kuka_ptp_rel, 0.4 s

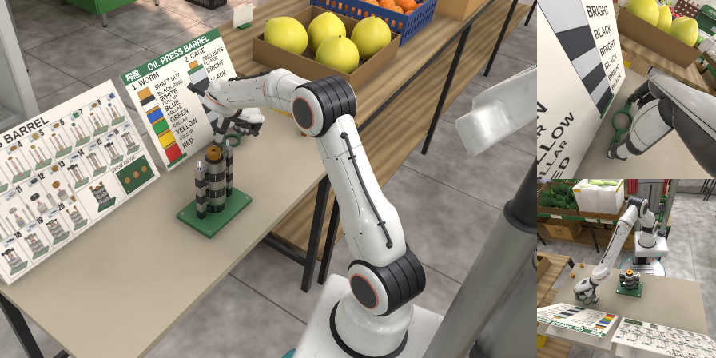R joints 30 37 85 -61 52 93, 636 -457 19, 21 -4 -98, -20 -98 0, 83, tips 22 -5 176, 21 137 180, 9 61 95, -14 58 84, -30 58 77. Torso joints 406. Base. Camera 73 635 959, 27 -69 -67, -91 -41 6

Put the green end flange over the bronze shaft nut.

PTP_REL {A1 -0.08, A2 -1.69, A3 -0.24, A4 0.92, A5 1.60, A6 -2.37}
GRIP(68.1)
SET_thumb({thumb_x -0.8, thumb_y 1.0, thumb_z 0.3})
SET_index({index_x -0.7, index_y 1.2, index_z 0.2})
SET_middle({middle_x 0.0, middle_y 0.5, middle_z -2.5})
SET_ring({ring_x -0.7, ring_y 1.8, ring_z -2.4})
SET_little({little_x -0.6, little_y 1.1, little_z -3.0})
